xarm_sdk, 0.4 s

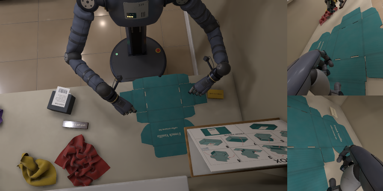R 564 -97 76, 5 6 -100, 64 76 8, 28, tips 16 17 107, 16 75 107, 6 44 74, -10 40 66, -21 39 59. L 490 309 54, 7 -11 -99, -51 85 -13, 26, tips 16 -18 107, 16 -75 107, 6 -43 74, -10 -40 66, -21 -39 59. Base. Camera 801 -30 1279, -24 2 -97, 10 100 0
right.set_servo_cartesian([564.4, -96.7, 76.3, 175.7, 0.0, 140.0])
right.set_gripper_position(244)
right.move_thumb(15.7, 17.0, 107.3)
right.move_index(16.3, 75.4, 107.4)
right.move_middle(6.5, 43.8, 73.9)
right.move_ring(-9.9, 39.9, 65.5)
right.move_little(-21.3, 39.1, 59.0)
left.set_servo_cartesian([489.8, 309.0, 53.8, -172.4, 0.1, -148.7])
left.set_gripper_position(234)
left.move_thumb(15.7, -17.8, 107.0)
left.move_index(16.3, -75.2, 107.3)
left.move_middle(6.1, -43.3, 73.8)
left.move_ring(-9.9, -40.0, 65.6)
left.move_little(-21.2, -39.4, 59.2)
base.move(0.0, 0.0, 0.0)

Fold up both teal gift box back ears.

right.set_servo_cartesian([606.5, -55.5, 31.2, 176.0, -0.2, 152.1])
right.set_gripper_position(247)
right.move_thumb(15.7, 17.0, 106.3)
right.move_index(16.2, 76.5, 107.3)
right.move_middle(6.1, 43.8, 74.8)
right.move_ring(-9.9, 40.0, 66.7)
right.move_little(-21.3, 39.1, 60.0)
left.set_servo_cartesian([578.8, 294.0, 23.9, -174.7, 0.2, -152.1])
left.set_gripper_position(255)
left.move_thumb(16.7, -17.3, 106.8)
left.move_index(16.4, -77.4, 107.3)
left.move_middle(6.1, -43.6, 74.7)
left.move_ring(-10.0, -40.1, 66.0)
left.move_little(-21.0, -39.5, 59.3)
